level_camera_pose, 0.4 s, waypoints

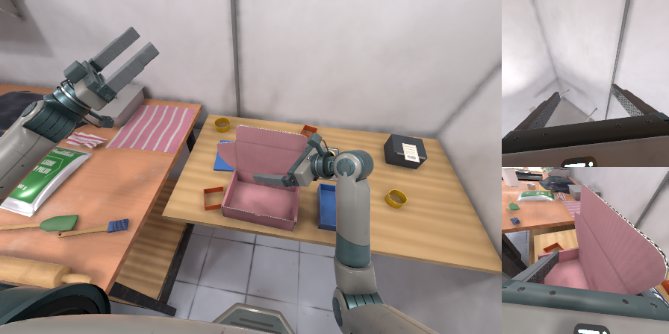R 62 534 442, -67 56 49, 60 3 80, 128. L -240 200 511, 73 -40 55, -57 8 82, 128. Base. Head 10 51. Camera 705, 0 78 63, 100 0 0
R516633360433556549560503580128 L440550378573460555443508582128 B500500500 E500500

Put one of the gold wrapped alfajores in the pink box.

L459553375590472535456441568128
